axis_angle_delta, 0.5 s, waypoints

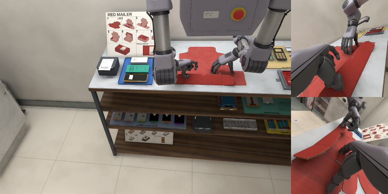R 306 -122 14, 1 3 -100, -2 100 3, 96, tips 16 -16 121, 26 105 124, 5 109 125, -16 107 121, -40 103 103. L 256 66 45, 0 -48 -88, -77 56 -31, 26, tips 9 -19 108, 24 -76 110, 5 -44 74, -11 -40 66, -27 -38 60. Base. Camera -864 128 987, 69 15 -71, 12 -99 -9

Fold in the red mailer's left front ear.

right position: -0.4 0.1 -1.2; rotation: -0.97 0.20 -0.11 3.4; thumb: -0.1 0.0 0.0; index: 0.0 0.0 0.0; middle: 0.0 -0.1 0.3; ring: 0.0 0.1 0.0; little: 0.0 0.0 0.0
left position: -8.2 5.2 2.4; rotation: 0.66 0.58 -0.48 7.6; gripper: 4.9; thumb: 0.4 1.6 1.6; index: 0.1 -1.4 1.6; middle: 0.0 0.0 0.0; ring: 0.0 0.0 -0.1; little: 0.0 0.0 0.0
base: 0.0 0.0 0.0
